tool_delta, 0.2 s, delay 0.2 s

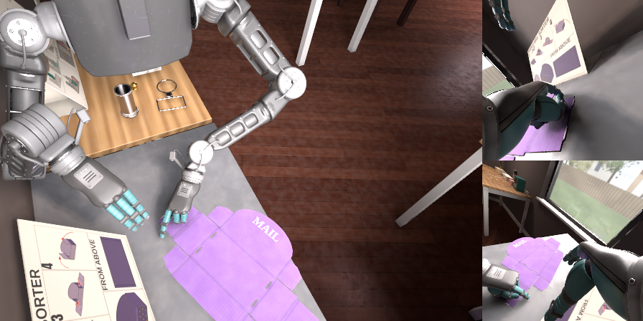R -210 612 307, 14 99 2, 80 -10 -59, 96, tips 15 -12 123, 21 106 124, 4 106 125, -13 107 122. L -133 863 375, -11 92 -37, 26 38 89, 0, tips 32 -79 94, 29 -111 121, 5 -40 64, -10 -38 59. Base. Camera 1607, 6 81 58, 100 -7 0

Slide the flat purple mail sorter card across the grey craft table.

L497507499499500500500t500502501i500500500m500501500r500500500
